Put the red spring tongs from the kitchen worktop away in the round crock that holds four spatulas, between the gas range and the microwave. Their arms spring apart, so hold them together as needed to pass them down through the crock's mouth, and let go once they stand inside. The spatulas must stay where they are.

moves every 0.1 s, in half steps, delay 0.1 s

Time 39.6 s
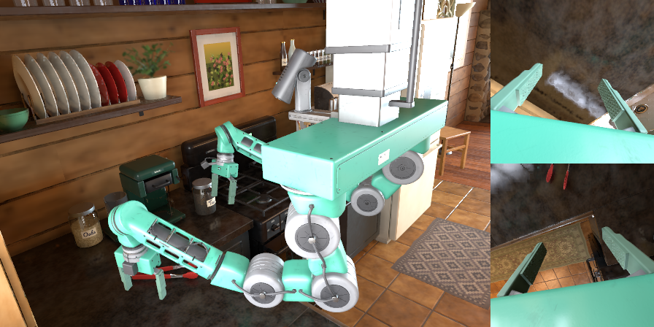C520 R466644547484597481437505578104e558615525 L415663447496600508594506467104e501640425

hold
B505500500
B518500500
B534500500
B548500500
B553500499
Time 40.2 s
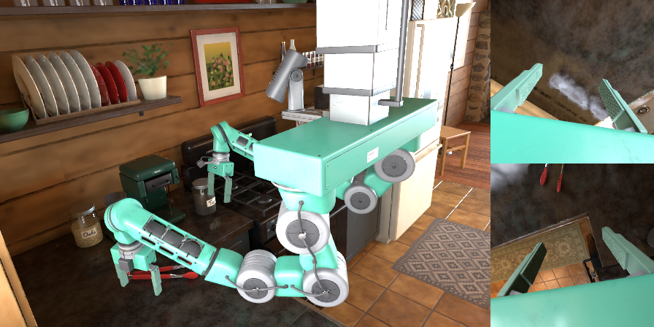C520 R460644554484597481437505578104e553615530 L409663454496600508594506467104e497640430

B551500499
B541500500
B524500500
hold
hold
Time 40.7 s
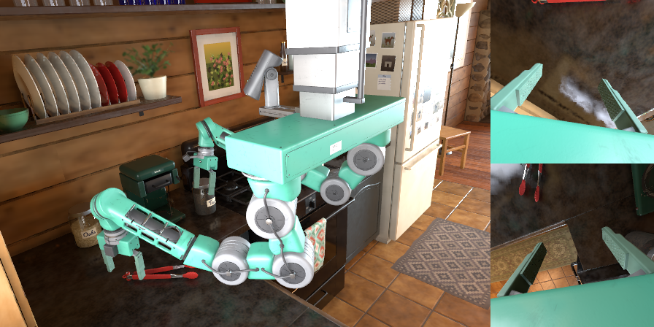C520 R445643569484597481437505578104e538614546 L394663470496600508594506467104e481640447

hold
hold
hold
hold
L498500504500494500497
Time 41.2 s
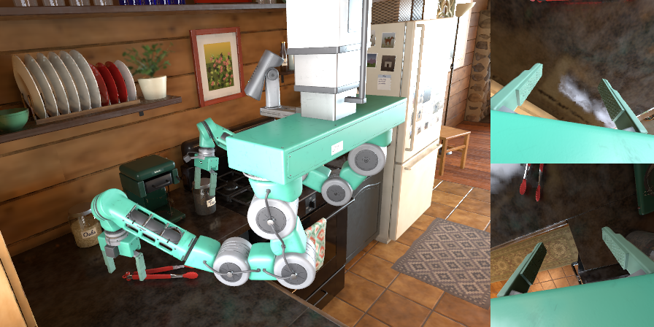C520 R446644568484597481437505578104e538615546 L395663468496600508594506467104e481640446

L498502510498486498494
L496504518496476496500
L491506526496464496500
L489508536496450494500
L487508544494440492500
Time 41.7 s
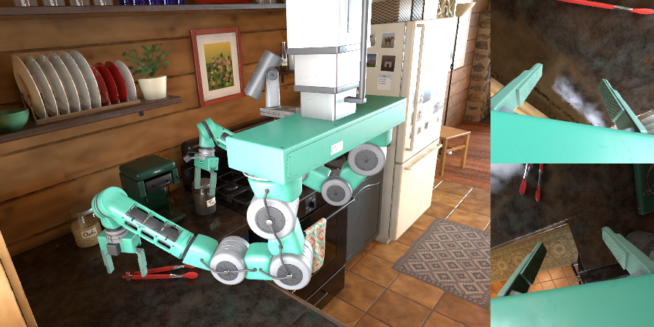C520 R446644568484597481437505578104e538615546 L394664472497600505599504485104e479640448

L487510548492432492500
L485510550492430492491
L487512552492430492500
L487514552492430492493
L487516554492428492500
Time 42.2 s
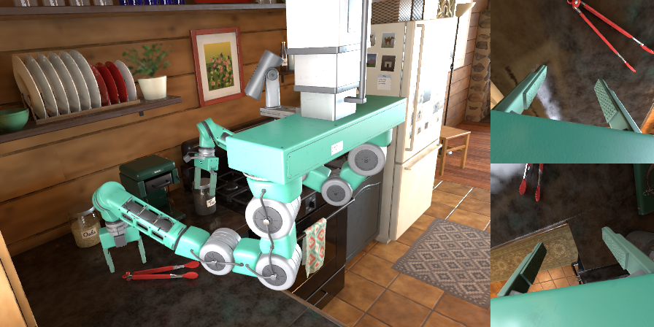C520 R446644568484597481437505578104e538615546 L391666484504600499591497541087e472637454

L487518552492428492497
L487520554492428492500
L487522554494430492497
L487526554494430492500e465494527
L487526552492430492500e467488525
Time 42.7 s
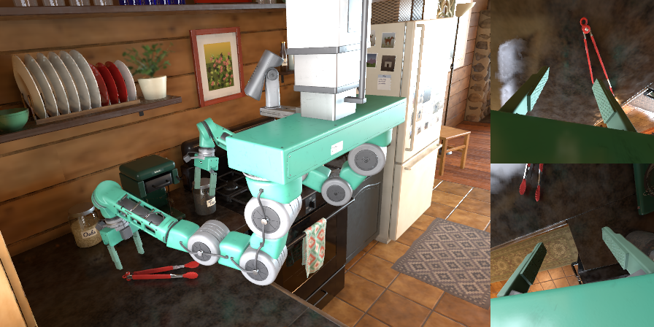C520 R446644568484597481437505578104e538615546 L387671497513599497552496585080e464633461

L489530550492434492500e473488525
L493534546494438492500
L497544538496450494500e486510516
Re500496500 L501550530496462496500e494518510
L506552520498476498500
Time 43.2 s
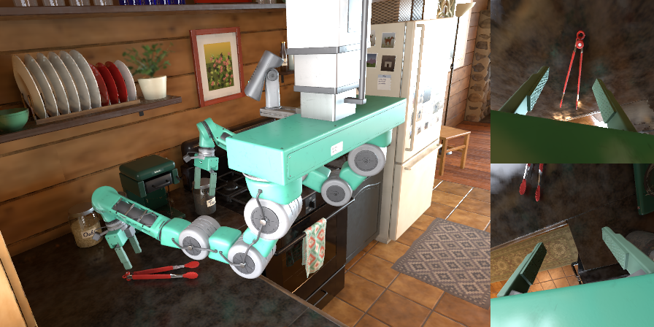C520 R446643568484597481437505578104e538615546 L386680508520598500505499600080e457632467

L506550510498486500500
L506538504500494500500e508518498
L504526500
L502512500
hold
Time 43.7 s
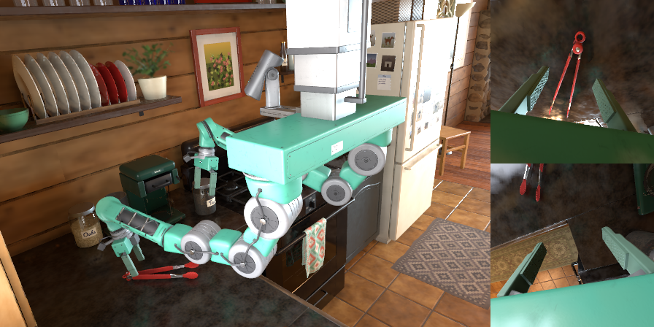C520 R446643568484597481437505578104e538614546 L387689510521598501496500600080e457637467

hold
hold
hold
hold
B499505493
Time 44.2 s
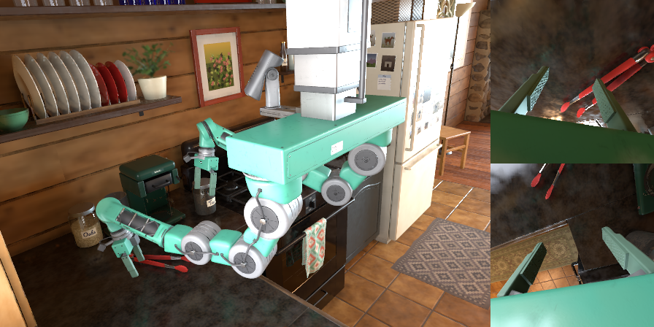C520 R446644568484597481437505578104e538614546 L387690510521598501496500600080e458637467

B498517478
B497531460
B496543445
B496549437
B496547438
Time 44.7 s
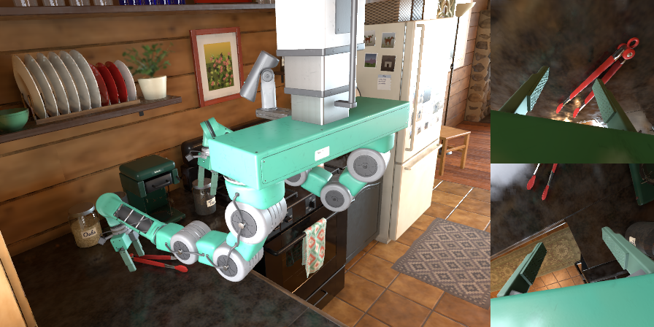C520 R449644570482597483447505585104e538614539 L383689520521598498509500600080e449637468

B497540447
B498529462
B499514482
hold
hold
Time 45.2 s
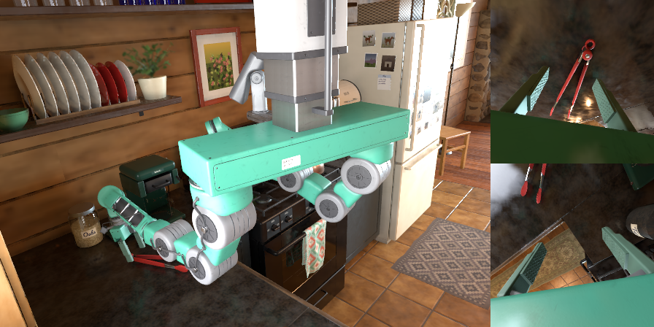C520 R451643573480597486460505591104e535614527 L379689532520598495522500597080e436637472

hold
hold
hold
hold
L500512504500502500500
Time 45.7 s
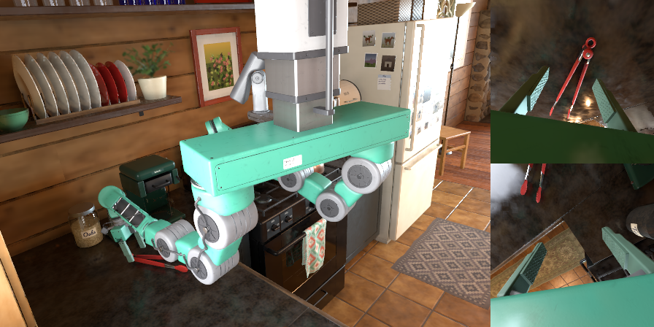C520 R451644573480597486459505591104e535614527 L379690532520598495522500598080e437637472

L500528508500504500460
L502546514500506500460
L502552516500506500460
L504544512
L502530506
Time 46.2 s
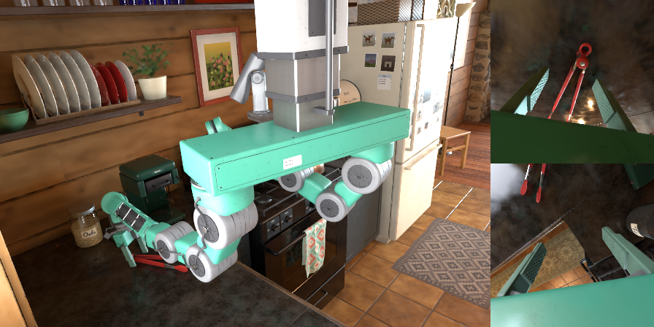C520 R451644573480597486460505591104e535614527 L379698534521598494526500597079e436639474

L502514502502502502461
L500506500
hold
L500500500500500500460
L500500500500500500460
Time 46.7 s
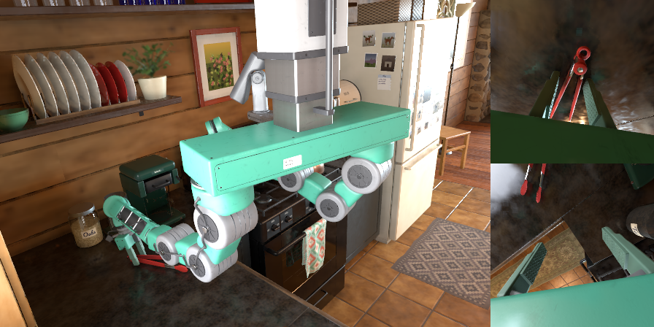C520 R451644573480597486459505591104e535614527 L380701535520598495527500596038e436641474

L500500500500500500467
hold
hold
hold
hold
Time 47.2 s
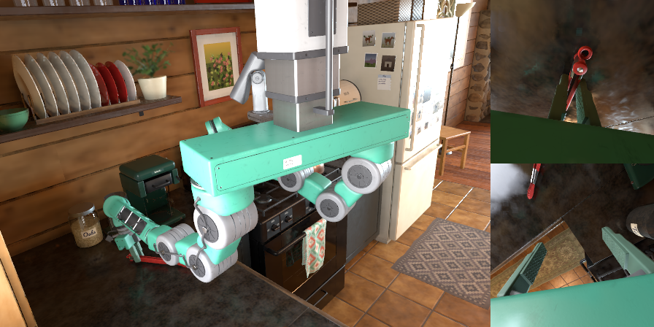C520 R451644573480597486459505591104e535614527 L380701535520598495527500596014e437642474

hold
hold
hold
L500492500
L498480500
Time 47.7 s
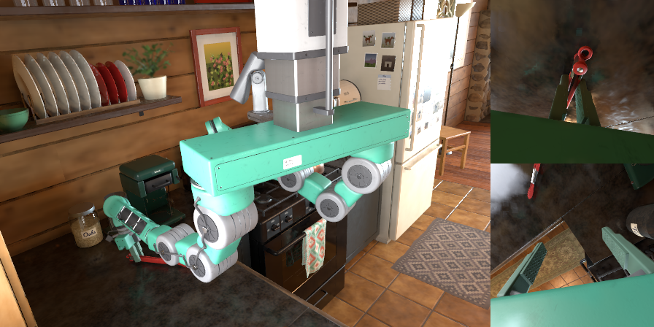C520 R451644573480597486459505591104e535614527 L380701535520598495527500596014e437642474

L494462502
L490444504500500500500
L486420504502502504500
L484400504504502510500
L482388502508504514500
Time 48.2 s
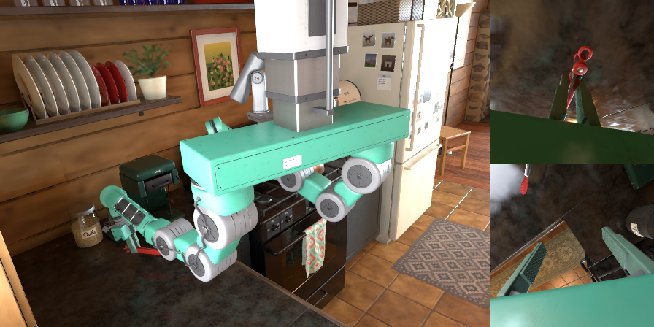C520 R451644573480597486459505591104e535614527 L378688535517598496527499596014e436637474

L482382504510506518500
L482378504512508522500
L482372504511508526500
L480374502511508528500
L478372504513508528500
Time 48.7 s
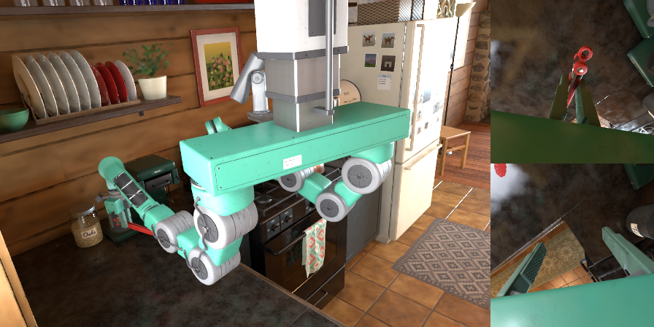C520 R451644573480597486459505591104e535614527 L373659536499600504533496594014e438630472

L478372504515508530500
L478370504515508530500
L478372504515510532500
L476368505517510534500
L474368505519510536500
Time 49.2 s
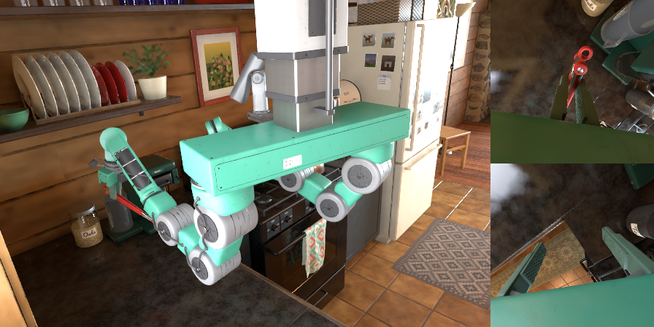C520 R451644573480597486459505591104e535614527 L368628537473595518542494591014e440623472

L474368505519510538500e500482500
L474366505519512540500
L474366505521512544500
L472372505523512544500
L474380505523512544500
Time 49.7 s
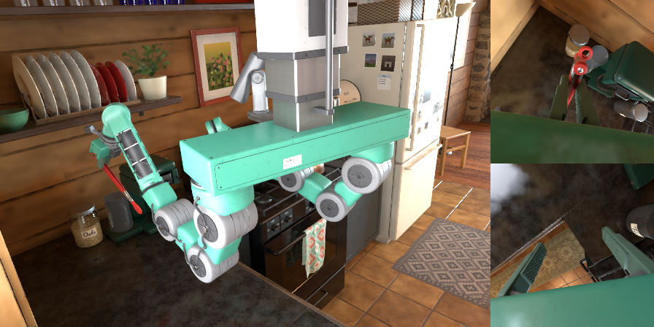C520 R451644573480597486460505591104e535614527 L361596538446576537552495585014e440619472

L478398504519512538500
L482418504515510534500
L486442502511508524500
L492464502508504516500
L496482500
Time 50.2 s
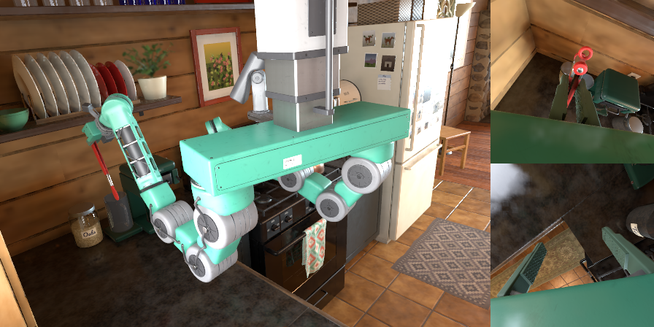C520 R451644573480597486459505591104e535614527 L357575539432553551560500580014e438621472

L500494500502500502500
hold
L500500500
hold
B501498499
B503492496
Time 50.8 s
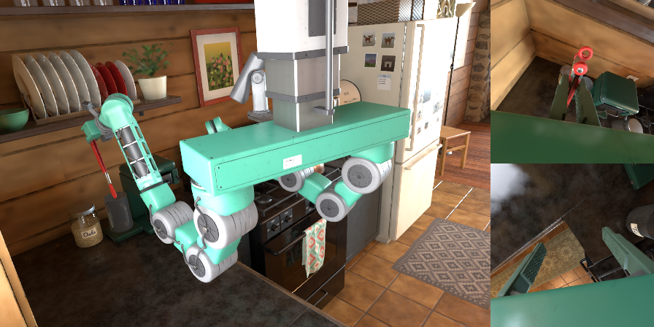C520 R451644573480597486459505591104e535614527 L356573539431551552560500580014e437621472

B507483491
B510473485
B513464480
B516456476
B519449472
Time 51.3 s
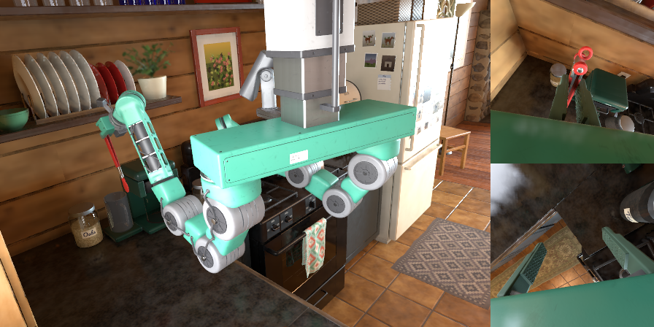C520 R463644584480597487463505593104e544614535 L366573554433551554563500578014e445621484

B520444469
B522438466
B523434464
B524433463
B524431463
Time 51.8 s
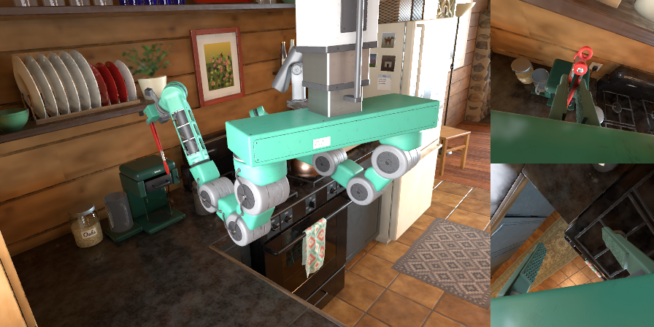C520 R499644614478597489474505596104e574614557 L400573595440551561571500570014e469621517

B524433463
B523434464
B522438466
B521442468
B519447470
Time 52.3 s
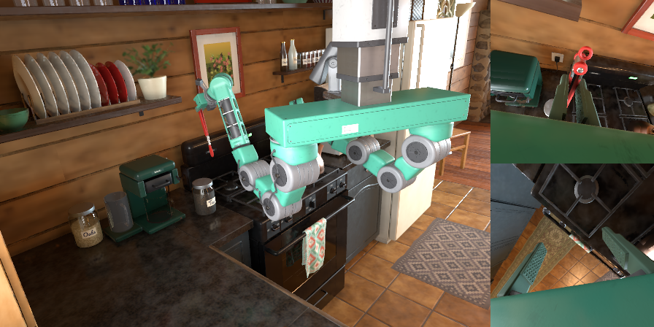C520 R545644644477597492487505599104e612614577 L444573638448551569580500560014e503621551

B517454474
B514462479
B511470484
B508478488
L500500498500502500500 B505488493
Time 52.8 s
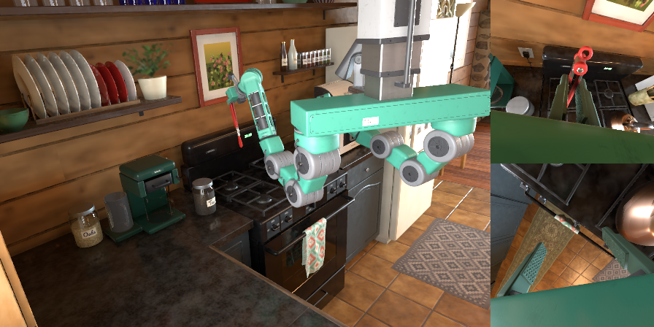C520 R577644660476597494496505600104e638614587 L476573663454551573585500553014e527621572

B503495497
B506495496
B512488491
L502500504 B519480485
B525472480
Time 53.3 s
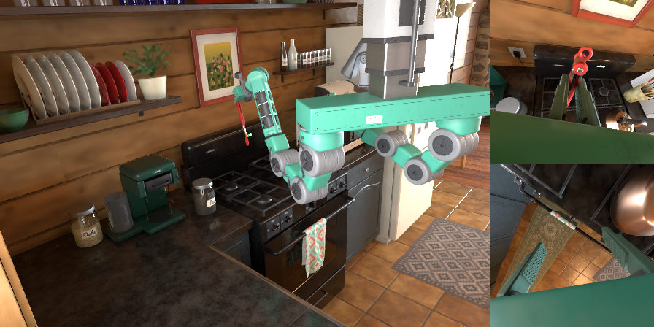C520 R584644665476597495498505600104e644614591 L484573670457551575587500550014e533622578

B531466475
B536460471
B540456468
B544451465
B546449463
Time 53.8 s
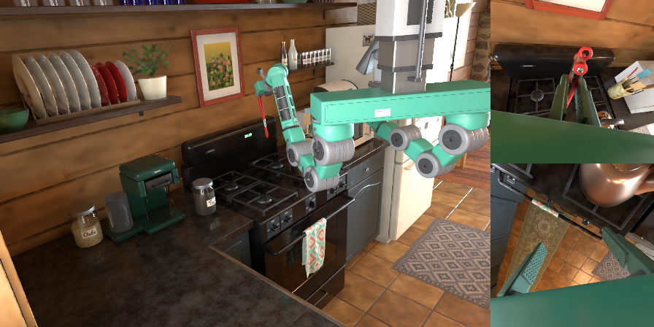C520 R613644685476597497507505600104e666614606 L514574700464551578591500542014e554621603

B547447462
B547446462
B547446461
B547447462
B544451465
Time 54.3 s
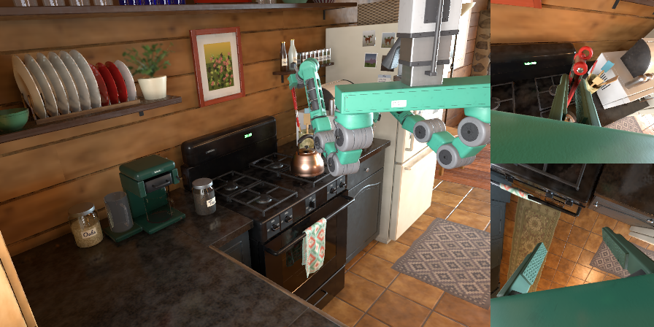C520 R661644710476597500521505598104e701614625 L564574739475551582596500529014e590621637

B541455467
B536460470
B532464474
B527470478
B521478483
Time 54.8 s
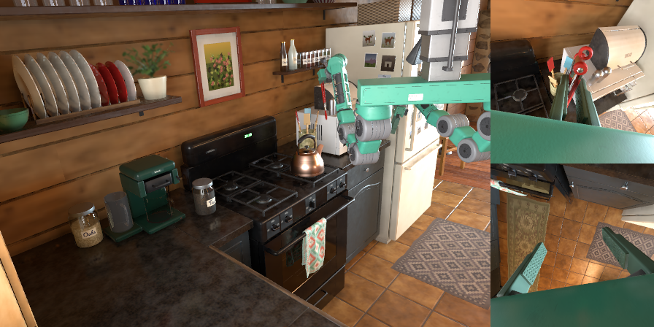C520 R702644726476597503532505595104e733614637 L609574766485551585598500518014e623621662

B514485489
B507492495
hold
hold
hold
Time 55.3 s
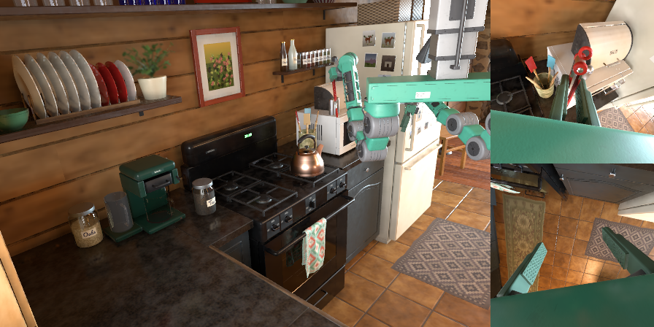C520 R715644730476597504535505593104e743614639 L624574773488551585599500515014e635621669

hold
L500500502
L492504508502498500500
L484508516504494502500
L465518531510488504500
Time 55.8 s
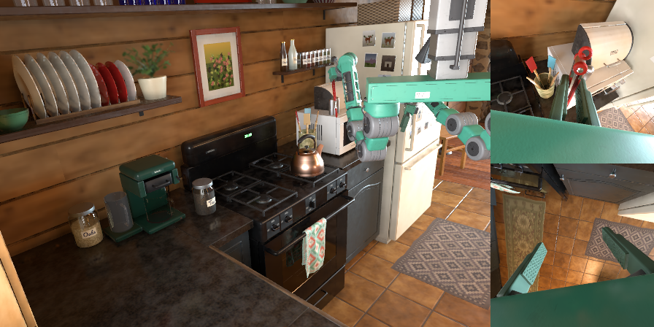C520 R715644730476597504535505593104e743614639 L623574773487550585599500515014e634622669

L451528547514482506500
L435538561518476506500
L429540569520472506500
L425540570520472508500
L423542570522472508500
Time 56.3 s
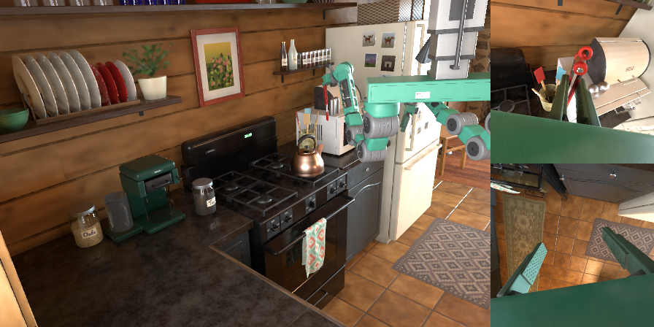C520 R715644730476597504535505593104e743614639 L611581785472540587595501530014e633629670

L425542568522472508500
L431546565520474508500
L441550555516478506500
L453558543512482506510
L471564527508490504500
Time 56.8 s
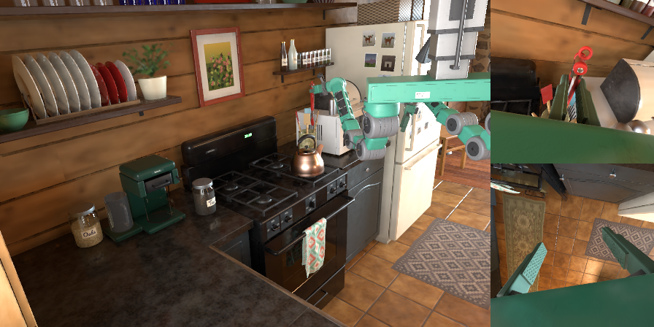C520 R715644730476597504535505593104e743614639 L594592801451524584587501550014e632634673

L486568516504494502500
L494568506502498500500
L496568502
L498564500
L498566500500500500497
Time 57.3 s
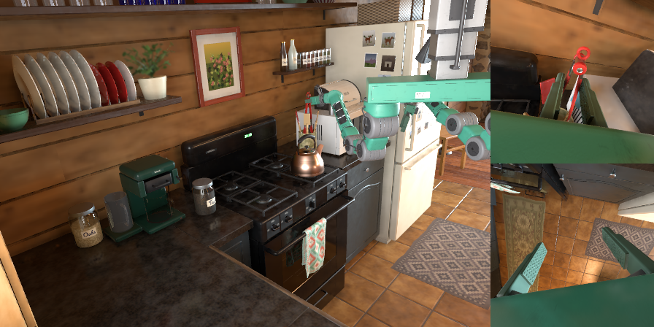C520 R715644730476597504535505593104e743614639 L590608805447519582584500554025e632641670

L500564500
L500560500
L500556500
L500548500
L500536500
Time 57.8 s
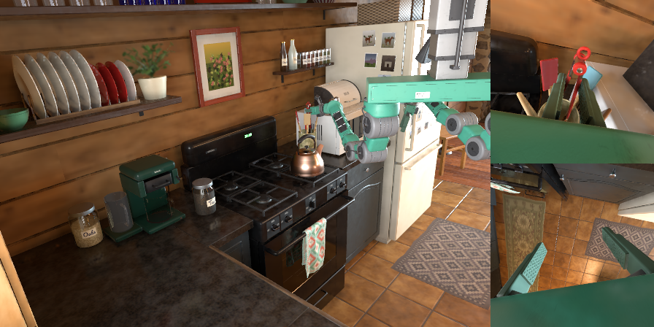C520 R715644730476597504535505593104e743614639 L590623805447519582584500554024e632648666

L500524500
L500508500
hold
hold
hold
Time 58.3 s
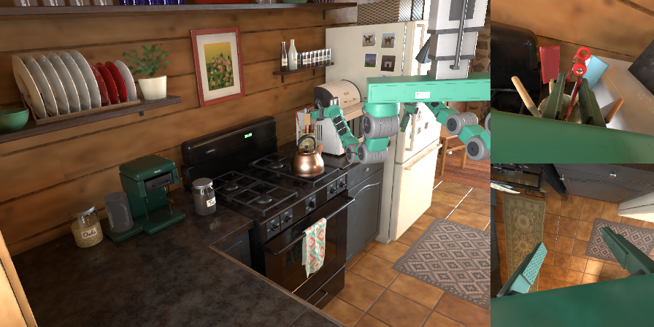C520 R715644730476597504535505593104e743614639 L590628805447519582584500554024e632650665

hold
hold
hold
hold
L500504500
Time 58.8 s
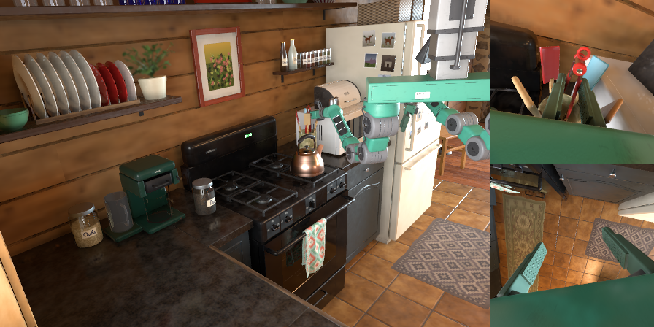C520 R715644730476597504535505593104e743614639 L590628805447520582584500554024e632650665

L500512502
L500526502
L500536502
L500542500
L500544500
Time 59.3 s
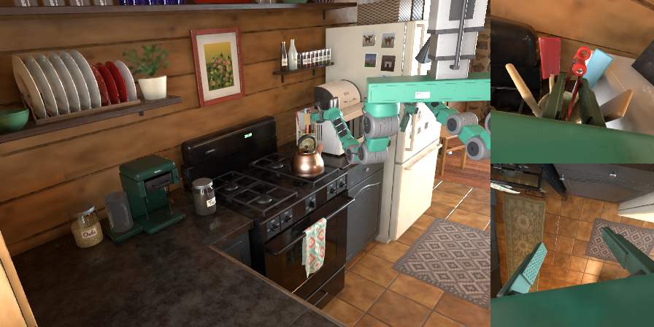C520 R715644730476597504535505593104e743614639 L590633805447519582584500554024e632651664

L500540500
L500536500
L500528500500500500496
L500520500500500500490
hold
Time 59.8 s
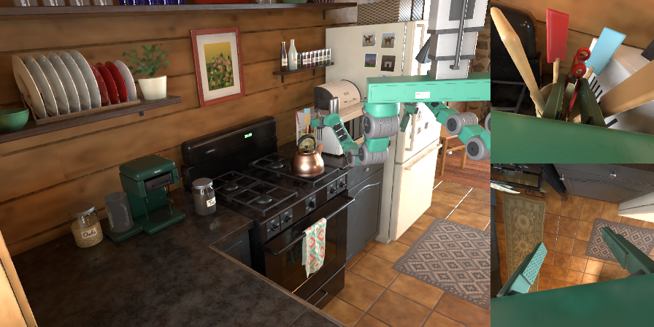C520 R715644730476597504535505593104e743614639 L590642805447519582584500554024e633654662

hold
hold
hold
L500500500500500500505
hold
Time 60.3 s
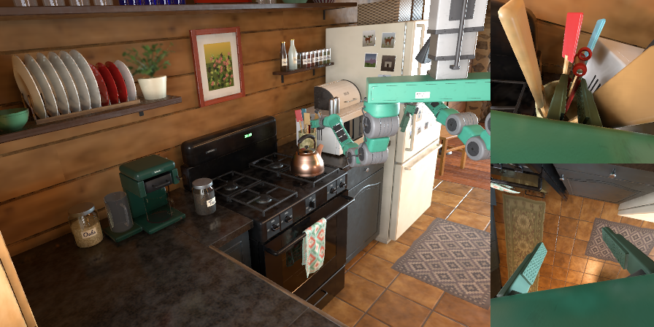C520 R715644730476597504535505593104e743614639 L590643805447520582584500554017e633654662

hold
hold
L500498500500500500496
hold
hold
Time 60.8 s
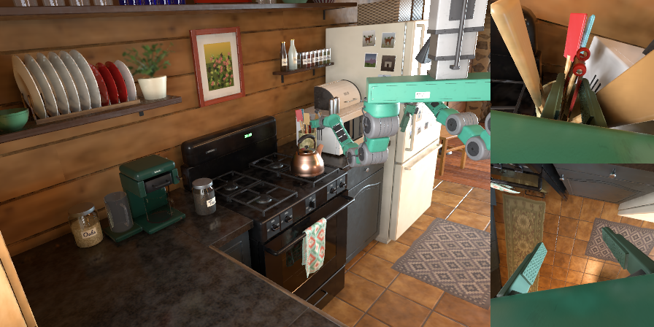C520 R715644730476597504535505593104e743614639 L590643805447520582584500554026e633654662

L500500500500500500510
L500496500500500500503
L500490500
L500478500
L502470498
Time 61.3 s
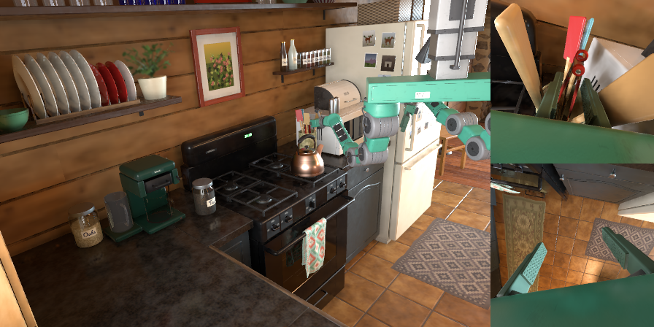C520 R715644730476597504535505593104e743614639 L590642805447520582584500554036e632654662

L504458492
L508450488
L512442480
L519436474
L523432462
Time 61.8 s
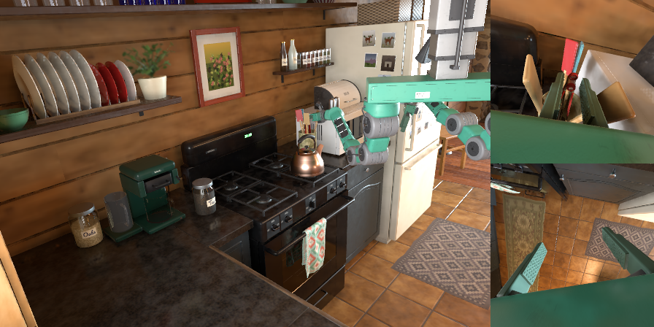C520 R715644730476597504535505593104e743614639 L592630802447520582584500554028e633652662

L529428455500500500506
L535428447496500498500
L537432443492500496512
L539436439486500490500
L539444439478500486500
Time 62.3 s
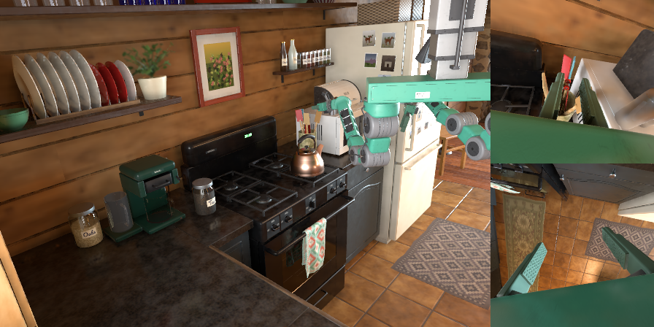C520 R715644730476597504535505593104e743614639 L600613790448523582584500554029e635651659

L537452443474498483500
L533464451472498483500
L525474463478500486500
L515482474484500490500
L508494488
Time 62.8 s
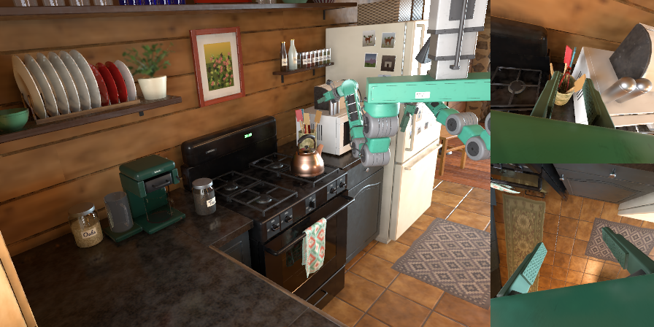C520 R715644730476597504535505593104e743614639 L607604778452544576584500554040e638642662

L504496496
hold
hold
hold
hold
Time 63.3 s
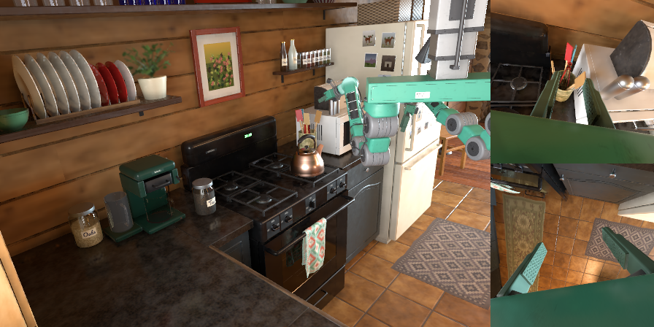C520 R715644730476597504535505593104e743614639 L608603777452547574584500554040e638640663

hold
L500502500
hold
hold
hold
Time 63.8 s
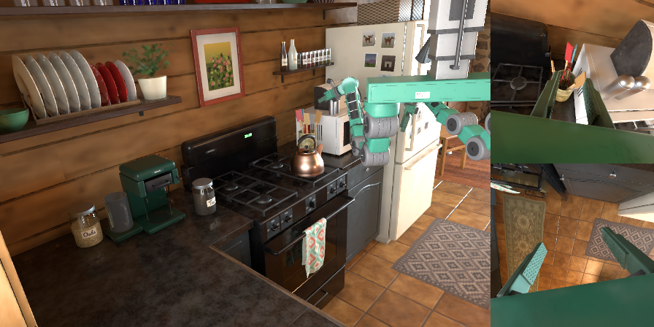C520 R715644730476597504535505593104e743614639 L608603777452547574584500554040e638640663

hold
R500498500
R500490500e500490500 L498490500e500486498
R500474500e500474500 L498474500e500470498
R500456500e500456500 L500454500e500452500
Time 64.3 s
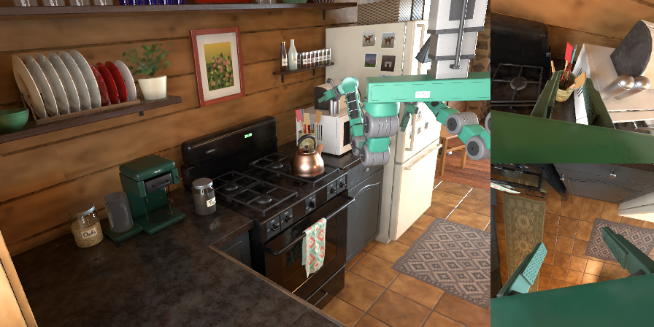C520 R715642730476597504535505593104e743614639 L608602777452547574584500554040e638640663

R500444500e500446500 L500444500e500446502
R500436500e500440502 L500436500e500440506
R500440500e500442502 L500440500e500442504
R500446500e500446500 L500446500e500446502
R500450500e500448500 L500452500e500448500
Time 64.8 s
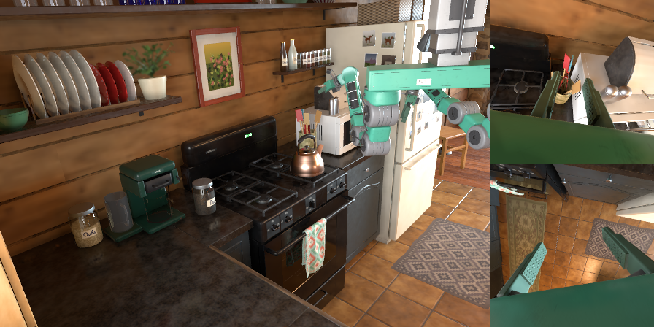C520 R715629730476597504535505593104e743601640 L608588777452547574584500554040e638627663

R500450500e500450500 L500450500e500450500
R500456500e500454500 L500456500e500454498
R500470500e500466498 L500472500e500464496
L500488500
L500498500
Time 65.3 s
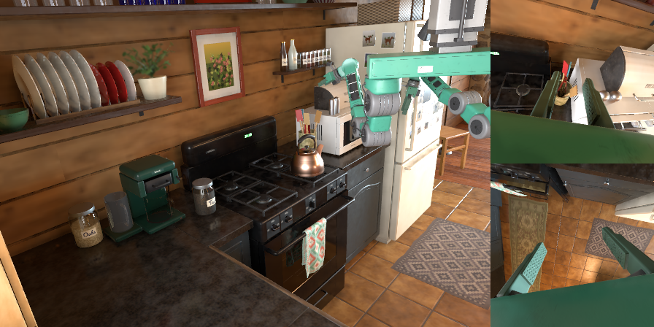C520 R715618730476597504535505593104e743589639 L608578777452547574584500554040e638616663

hold
hold
hold
hold
B503501495
